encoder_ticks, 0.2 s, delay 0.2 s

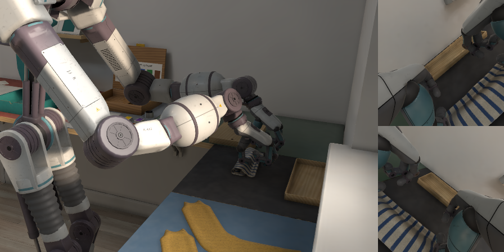R joints 44 11 -59 86 6 -77 60, 685 99 38, 0 1 -100, 100 -3 0, 15, tips 24 34 133, 26 83 135, 9 54 92. L joints 27 26 -15 87 35 -65 -10, 721 270 37, 0 1 -100, -93 37 0, 14, tips 24 -34 134, 26 -83 136, 9 -54 92. Torso joints 569. Base. Camera 648 -1210 622, -14 93 -33, 99 16 3
2547,2179,1376,3031,2112,1171,2732,15,24,34,133,26,83,135,9,54,92,2358,2340,1876,3042,2450,1313,1932,14,24,-34,134,26,-83,136,9,-54,92,569,0,0,2048

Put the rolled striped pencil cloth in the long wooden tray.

2526,2185,1365,3102,2086,1100,2777,15,24,34,133,25,83,135,9,54,93,2302,2363,1902,3130,2431,1288,1984,14,24,-34,133,26,-84,135,9,-54,92,568,0,0,2048
